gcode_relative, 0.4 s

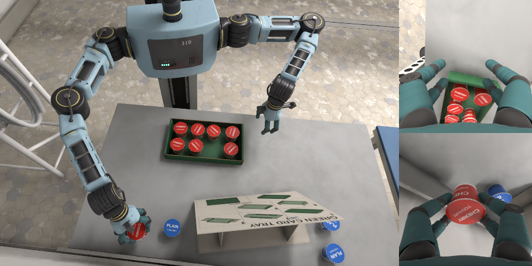R 677 -214 968, 29 17 -94, -50 87 0, 38, tips 18 -27 131, 19 27 131, -19 27 131, -19 -27 131. L 340 330 976, -1 -1 -100, 100 0 -1, 63, tips 19 40 131, 19 -40 131, -19 -40 131, -19 39 131. Base. Camera 799 -27 1799, -48 8 -87, 16 99 1

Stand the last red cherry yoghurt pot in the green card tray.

T1 G91 G1 X-50.9 Y53.5 Z0.8 A0.1 B-0.1 C7.8 S23.5
T2 G91 G1 X-0.2 Y-0.3 Z0.2 A0.0 B0.0 C0.0 S64.0
